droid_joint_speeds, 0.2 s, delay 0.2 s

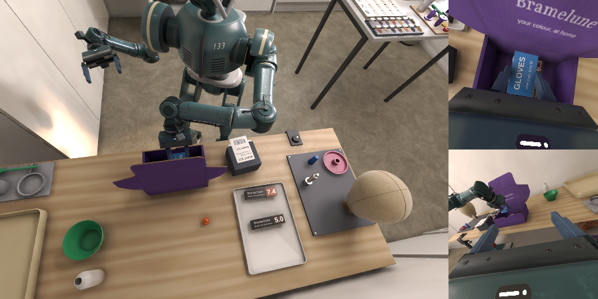R joints -26 22 67 134 -63 76 -36, 294 -356 201, 79 61 -7, 60 -79 -14, 110. L joints 91 13 -90 95 -123 100 104, 525 34 117, 52 25 -82, 43 -91 0, 49. Torso joints 323. Base. Camera 796 211 853, -45 -4 -89, -26 96 9

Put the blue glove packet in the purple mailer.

[0.00, 0.00, 0.00, 0.01, 0.00, 0.00, 0.01, 0.00, -0.02, 0.07, -0.02, 0.00, -0.03, -0.06, -0.04, 0.59, 0.000, 0.000, 0.000, 0.00]
